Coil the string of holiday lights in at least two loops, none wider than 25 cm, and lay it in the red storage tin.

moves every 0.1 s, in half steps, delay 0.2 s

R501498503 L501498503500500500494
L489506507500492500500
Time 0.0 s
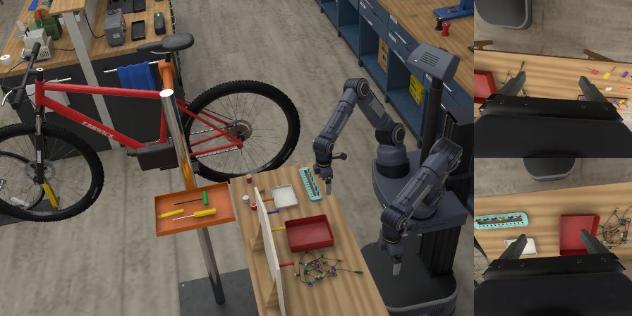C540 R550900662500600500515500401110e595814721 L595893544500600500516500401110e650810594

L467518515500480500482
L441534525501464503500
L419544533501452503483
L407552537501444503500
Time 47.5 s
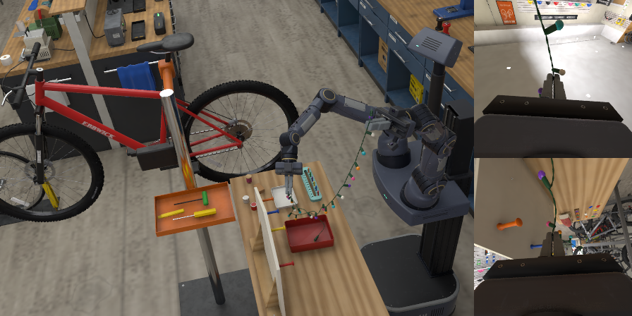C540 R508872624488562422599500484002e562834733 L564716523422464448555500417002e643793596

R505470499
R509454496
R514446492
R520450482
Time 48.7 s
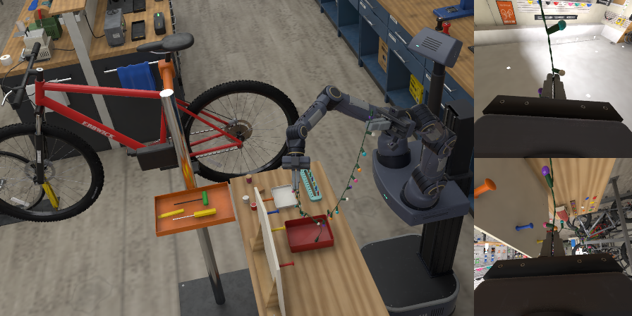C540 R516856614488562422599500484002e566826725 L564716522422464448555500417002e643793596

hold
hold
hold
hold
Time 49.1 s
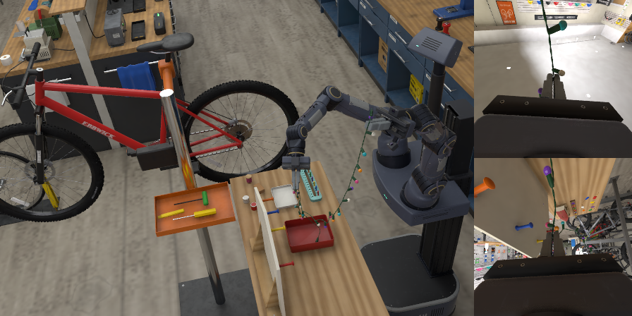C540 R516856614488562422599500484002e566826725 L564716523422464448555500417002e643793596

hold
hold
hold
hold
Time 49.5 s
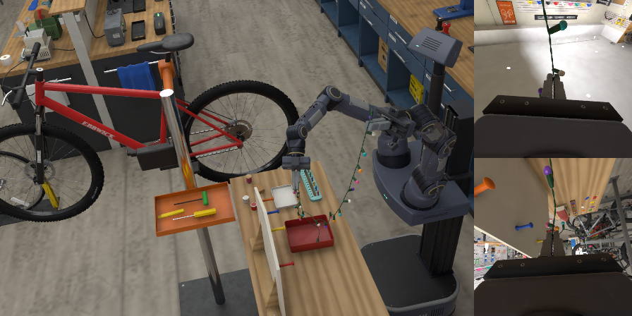C540 R516856614488562422599500484002e566826725 L564716522422464448555500417002e643793596

hold
hold
hold
hold
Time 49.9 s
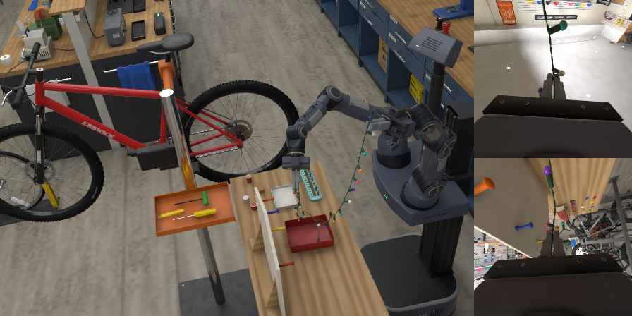C540 R516856614488562422599500484002e566826725 L564716522422464448555500417002e643793596

hold
hold
hold
hold
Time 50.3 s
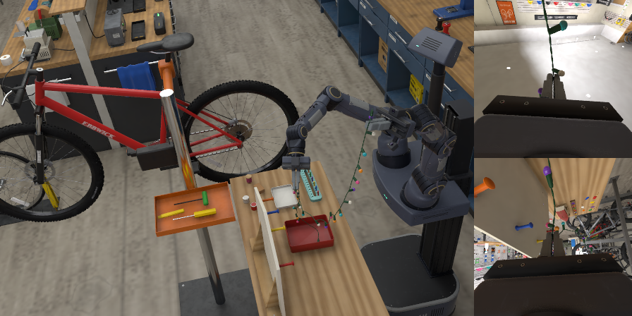C540 R516856614488562422599500484002e566826725 L564716522422464448555500417002e643793596

hold
hold
hold
hold
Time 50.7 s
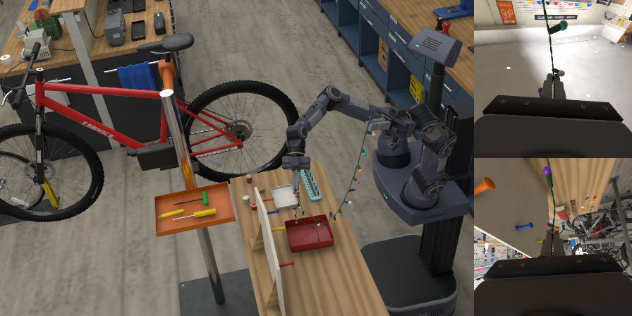C540 R516856614488562422599500484002e566826725 L564716522422464448555500417002e643793596

hold
hold
hold
hold
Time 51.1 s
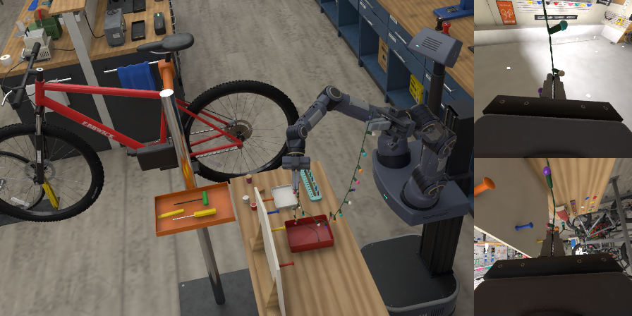C540 R516856614488562422599500484002e566826725 L564716522422464448555500417002e643793596

hold
hold
hold
hold
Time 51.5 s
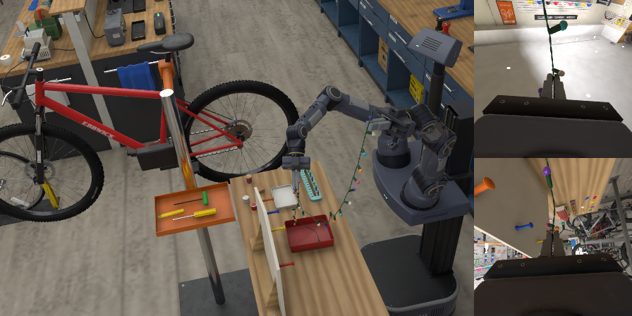C540 R516856614488562422599500484002e566826725 L564716522422464448555500417002e643793596

hold
hold
hold
hold
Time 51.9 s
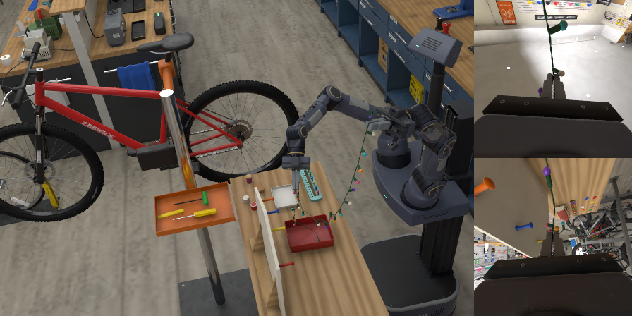C540 R516856614488562422599500484002e566826725 L564716522422464448555500417002e643793596

hold
hold
hold
hold
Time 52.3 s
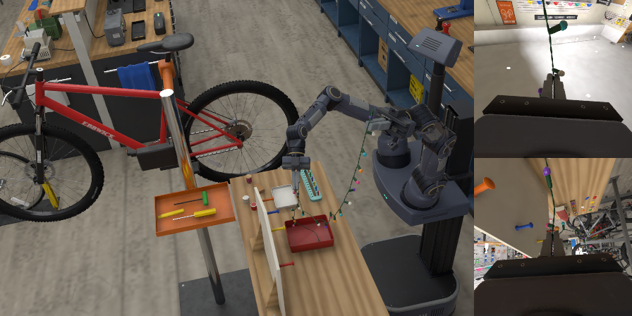C540 R516856614488562422599500484002e566826725 L564716522422464448555500417002e643793596

R506508501 L502496513500502500500
R508522498 L500494523500504500500
R512536496 L498492534499506502500
R514548492 L496490542498508503500
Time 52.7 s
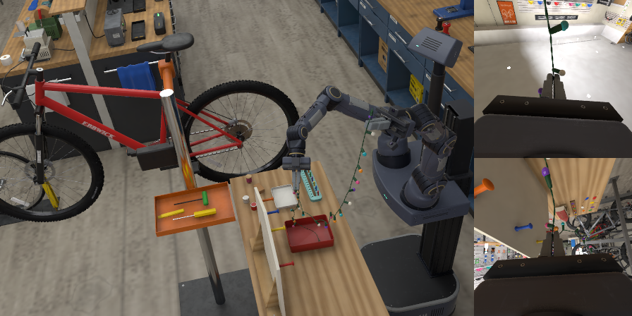C540 R516858613488562423599500485002e566826725 L564715524422464449554500416002e644793596

R519558493 L492488551498510503500
R523568493 L490488559498512503500
R533572496 L490486567498512503500
R541568502 L491486565498512503500
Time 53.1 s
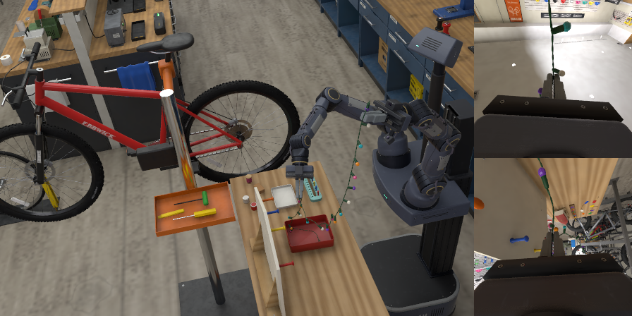C540 R519869611488562422599500484002e565828725 L562714532420462454549501413002e648792598

R545564506 L491486565498514503500
R548562510 L491488565498514503500
R546562516 L492486563498512503500
R546560521 L491486562497512505500
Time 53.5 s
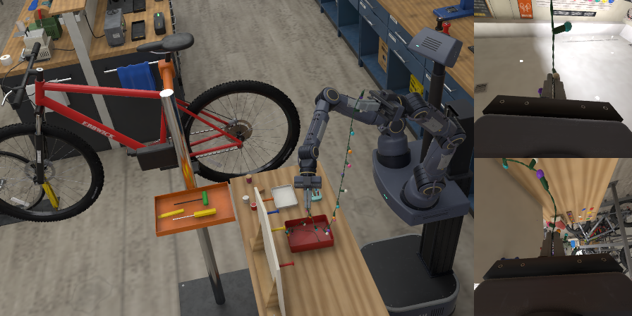C540 R527883611488562422599500484002e564829727 L560711545417459462541501409002e652791599

R539550521 L491488553498510503500
R529536518 L496490542498508503500
R516518512 L499494525497506501500
hold
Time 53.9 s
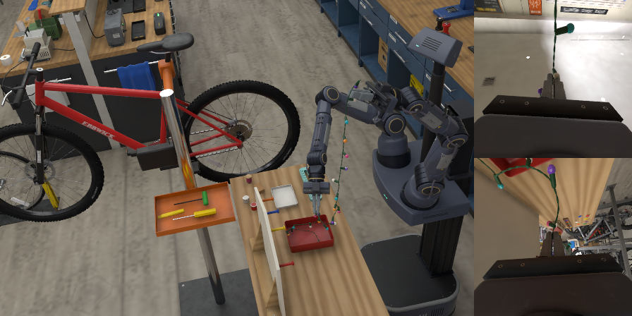C540 R535895615488562422599500484002e564828729 L558709556415457469534500406002e655791600

L502498504500500500500
hold
hold
hold
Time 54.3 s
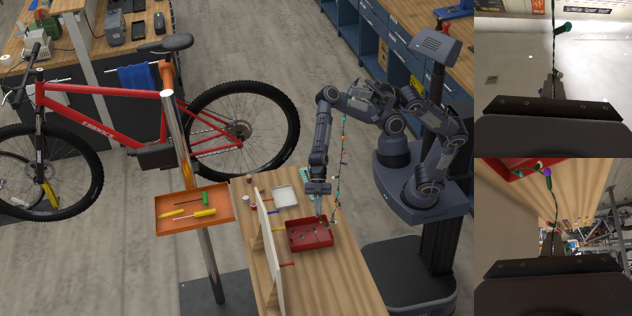C540 R537897616488562422599500484002e564828730 L557709558415456471532500405002e655791600

hold
hold
hold
hold
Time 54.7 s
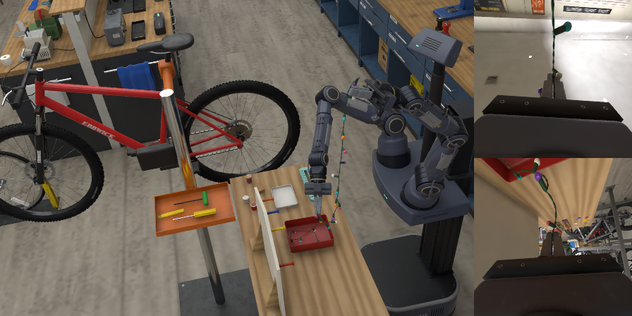C540 R537897616488562422599500484002e564828730 L557709558415456471532500405002e655791600

hold
hold
hold
hold
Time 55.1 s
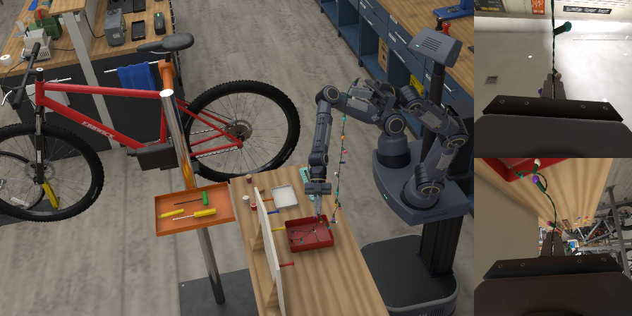C540 R537897616488562422599500484002e564828730 L557709558415456471533500405002e655791600

hold
hold
hold
hold
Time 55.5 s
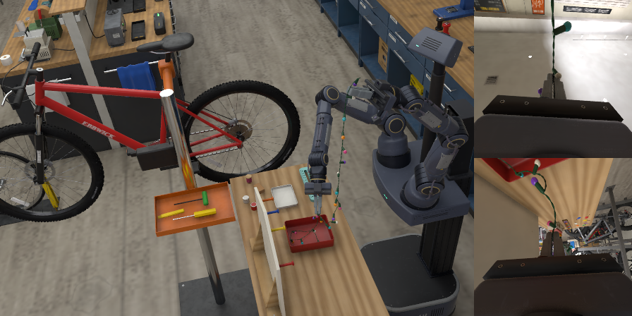C540 R537897616488562422599500484002e564828730 L557709558415456471533500405002e655791600

hold
hold
hold
hold
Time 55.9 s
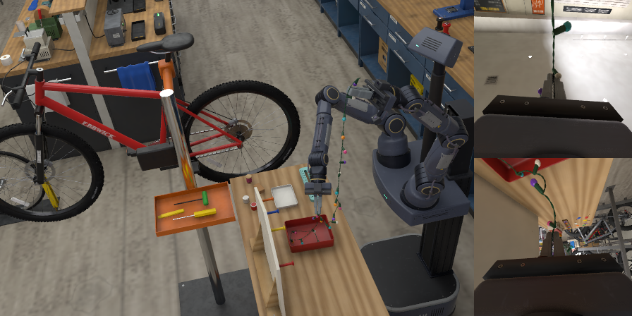C540 R537897616488562422599500484002e564828730 L557709558415456471533500405002e655791600

hold
hold
hold
hold
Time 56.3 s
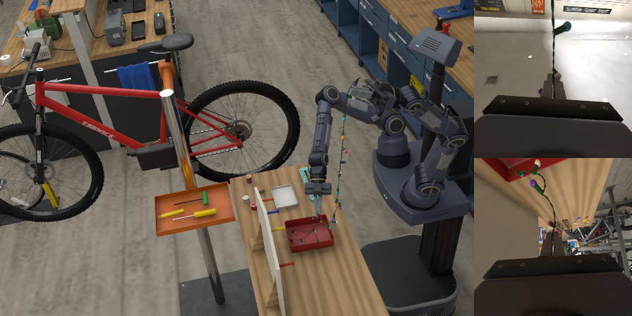C540 R537897616488562422599500484002e564828730 L557709558415456471533500405002e655791600

hold
hold
hold
hold
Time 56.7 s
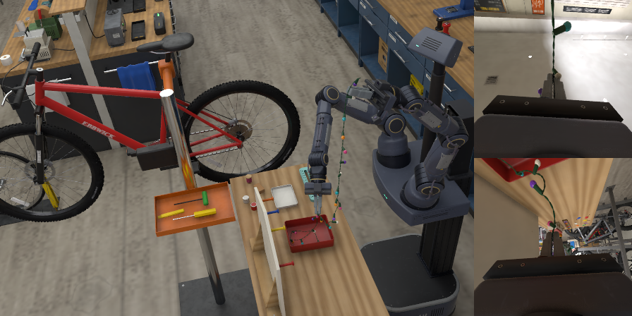C540 R537897616488562422599500484002e564828730 L557709558415456471533500405002e655791600

hold
hold
hold
hold
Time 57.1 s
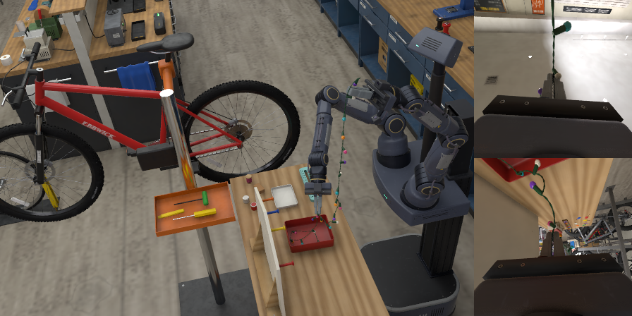C540 R537897616488562422599500484002e564828730 L557709558415456471533500405002e655791600

hold
hold
hold
hold
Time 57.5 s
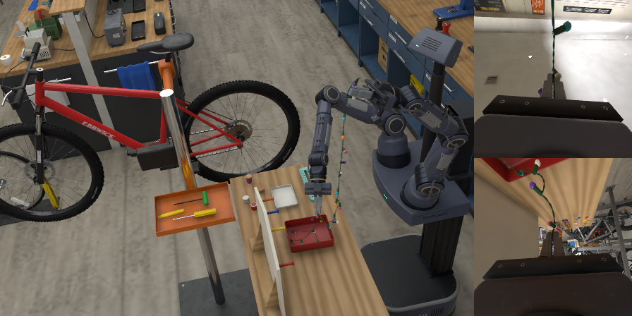C540 R537897616488562422599500484002e564828730 L557709558415456471533500405002e655791600

hold
hold
R506506509 L499498529500506500500
R511516516 L493496559499516502500
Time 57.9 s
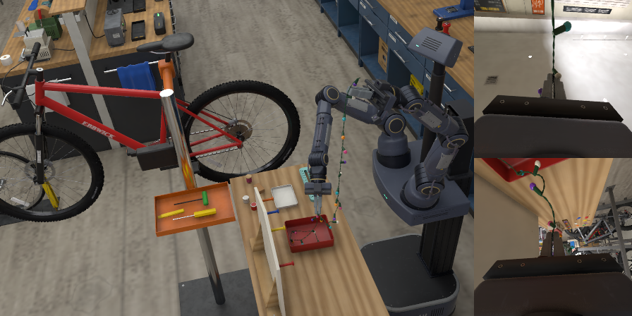C540 R537897616488562422599500484002e564828730 L557709558415456471533500405002e655791600

R515526525 L487492591501524503500
R519530530 L484490607501530503500
R520534533 L481490620498532503500
R520534533 L481492620498534503500
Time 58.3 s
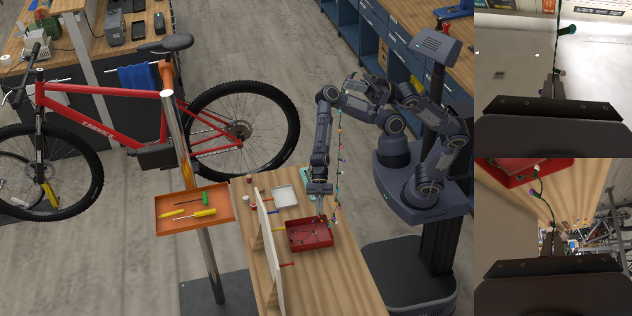C540 R539901619488562422599500484002e564828731 L555708571412455481521501402002e657791600

R518536532 L480492621500534504500
R513536533 L482490618500532504500
R510536534 L481490620500532504500
R507536535 L481490620500532504500
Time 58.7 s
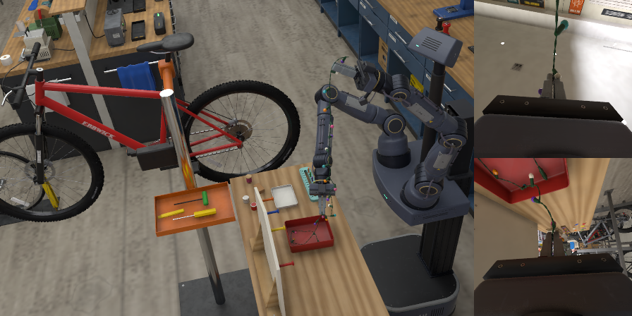C540 R543908625488562422599500484002e564829735 L550706595412453502497501400002e656791600

R503534534 L484490619500530507500
R503534534 L486492613500528507500
R502530532 L486492604501528505500
R502526524 L489492587501524505500
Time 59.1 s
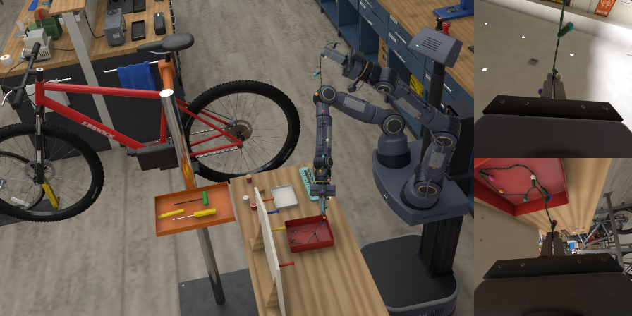C540 R543916632488562422599500484002e563833739 L546705619416450521475500403002e651791602

R501520517 L494494564501518503500
R502514513 L496494545501512503500
R502506508 L502494524
hold
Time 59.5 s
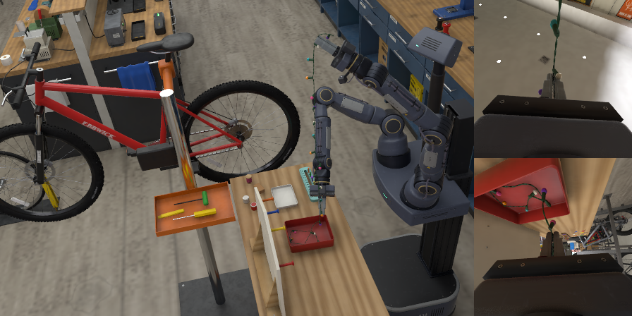C540 R543922637488562422599500484002e561837744 L543704636422448534460500408002e644790604

hold
hold
hold
hold
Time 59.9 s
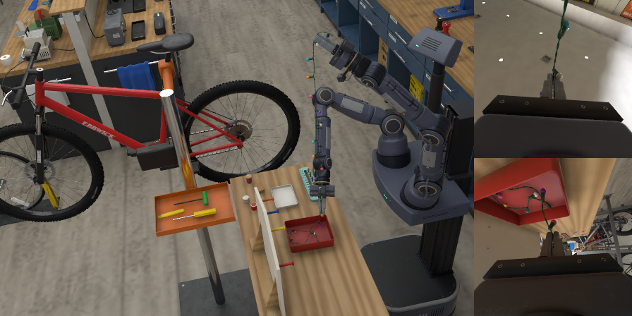C540 R543922638488562422599500484002e561838745 L543704638423447535459500409002e642790605

L503500499
R501500498
hold
hold
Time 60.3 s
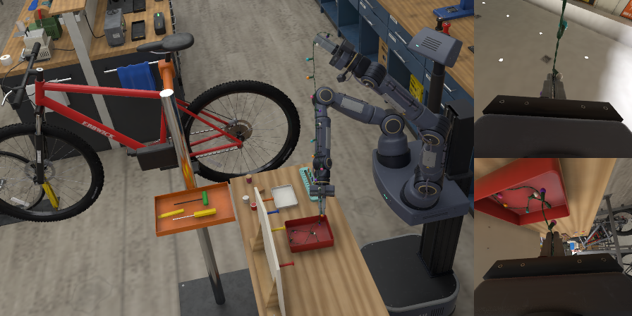C540 R543922638488562422599500484002e561838744 L543704637423447535459500409002e642790605

hold
hold
hold
hold
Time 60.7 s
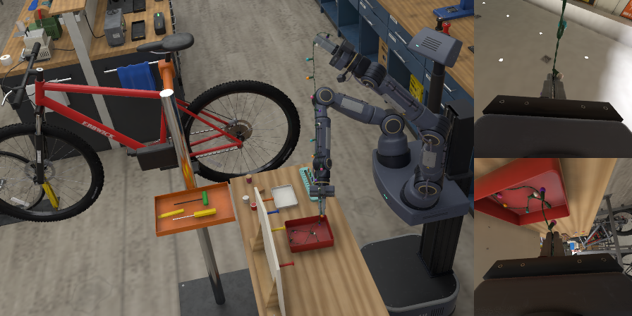C540 R543922638488562422599500484002e561838744 L543704637423447535459500409002e642790605

hold
hold
hold
hold
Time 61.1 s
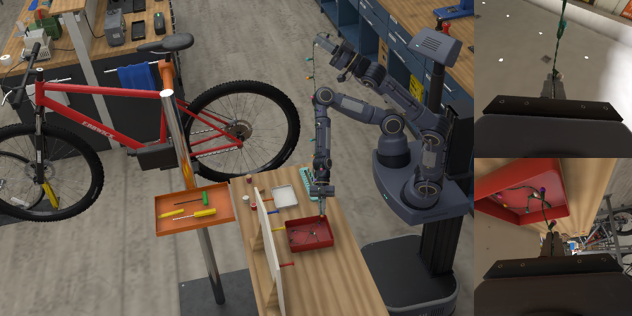C540 R543922638488562422599500484002e561838744 L543704637423447535459500409002e642790605

hold
hold
hold
R505500491 L508500491
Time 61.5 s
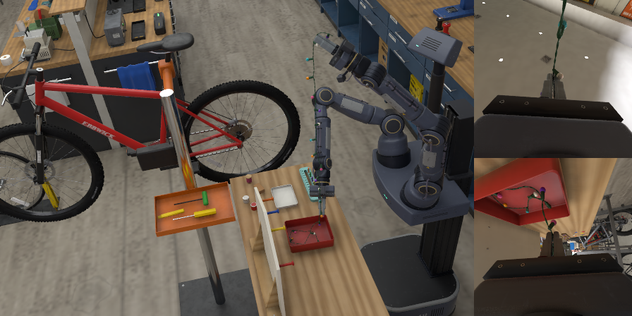C540 R543922638488562422599500484002e561838744 L543704637423447535459500409002e642790605

R510502480 L511500481
R515504464 L515502467
R516504458 L516504463
R514504462 L516504465
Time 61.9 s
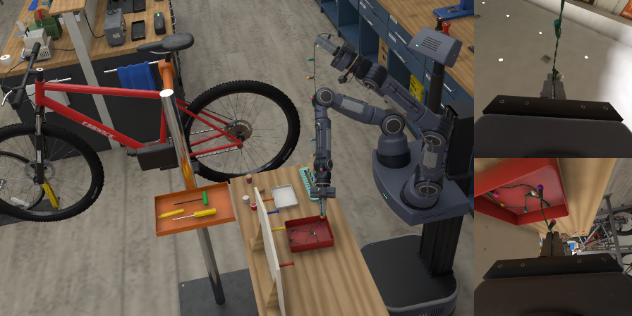C540 R544923635488562422599500484002e561837742 L544704635423447534459500409002e644791604

R511504474 L512502477
R506500487 L509500489
hold
R502498501
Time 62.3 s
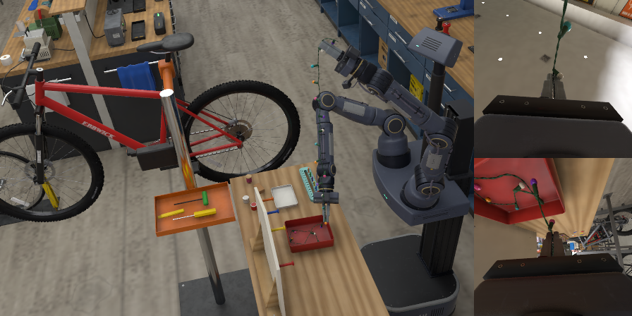C540 R546924627488562422599500484002e560836732 L546705628423447535459500409002e647791601

hold
hold
hold
hold
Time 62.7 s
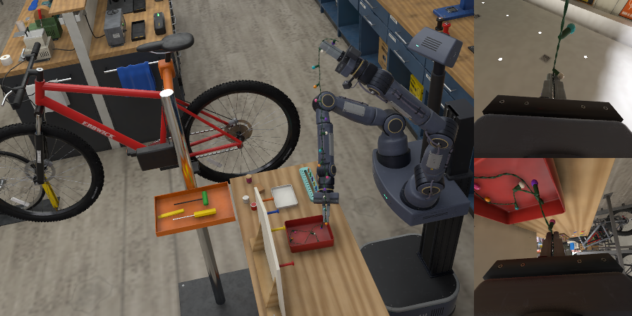C540 R546924627488562422599500484002e561835731 L546705628423447535459500409002e647791601

hold
hold
hold
R502498501500500500540
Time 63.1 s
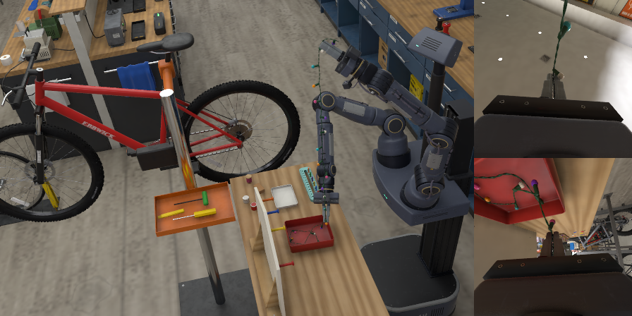C540 R546924627488562422599500484002e561835731 L546705628423447535459500409002e647791601

R502498501500500500540
R502498501500500500540
R502498501500500500540
R502498501499500502540
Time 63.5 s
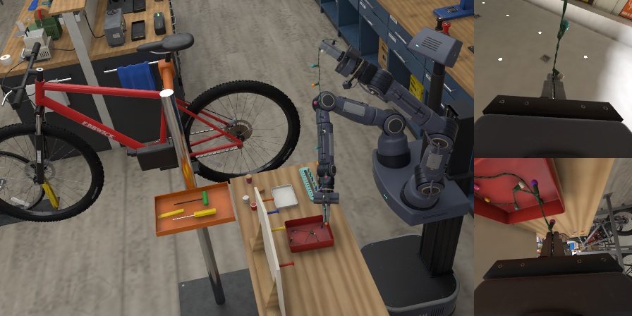C540 R546924627488562422599500484002e561835731 L546705628423447535459500409002e647791601

R502498501499500502534
R503500502500500500500
hold
hold
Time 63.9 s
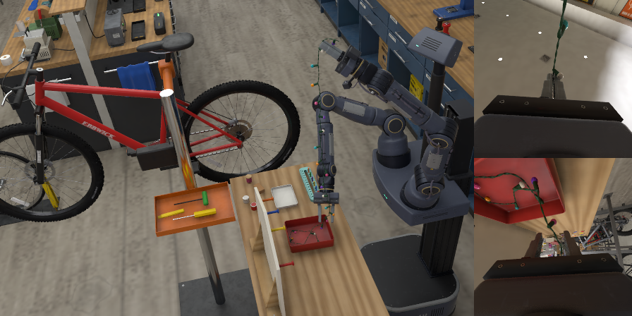C540 R546924627487562422599500484042e561835731 L546705628423447535459500409002e647791601

hold
R502492508
R506478525
R508462549
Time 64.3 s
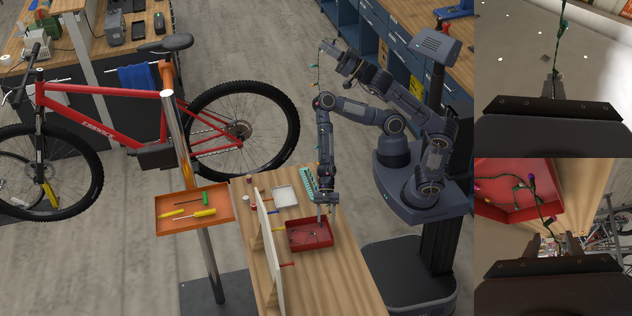C540 R547924627488562422599500484050e561835731 L546705628423447535459500409002e647791601

R510446572501498498500
R502436585505498499497
R486440589514496499500 L502498504
R468444591524492498500
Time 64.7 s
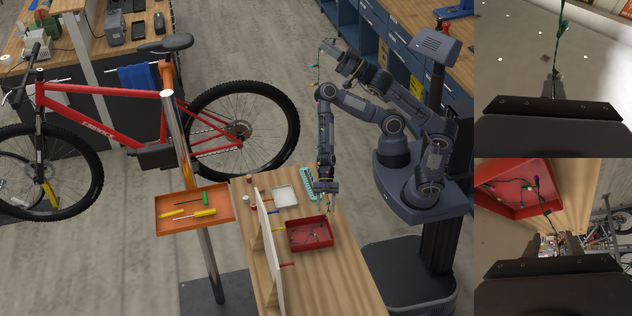C540 R548915639488562423599500485050e564831743 L546705628423447535459500409002e647791601

R457448591530490497500
R451448589531490495496e530490546
R451448589533490496500e525486529
R452450588532492498500
